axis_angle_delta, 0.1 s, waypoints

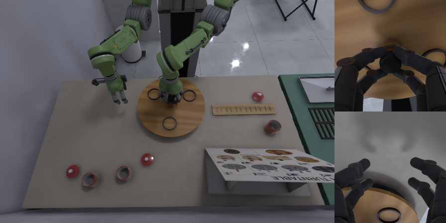R 409 -318 94, 0 0 -100, -98 -19 0, 61, tips 18 -38 146, 18 39 146, -18 38 147, -18 -38 146. L 445 -74 113, -1 1 -100, -31 -95 0, 8, tips 20 11 144, 18 -13 145, -18 -10 144, -18 12 145. Base. Camera 829 -74 774, -43 -3 -90, 0 100 -3

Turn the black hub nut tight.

right position: 0.0 0.0 0.1; gripper: 6.1; thumb: 0.0 0.0 0.0; index: 0.0 0.0 0.0; middle: 0.0 0.0 0.0; ring: 0.0 0.0 0.0
left rotation: 0.00 0.00 -1.00 49.8; gripper: 0.0; thumb: -0.2 -1.8 -0.9; index: 0.0 2.9 -1.7; middle: 0.0 2.8 -1.6; ring: 0.0 -2.9 -1.7
base: 0.0 0.0 0.0
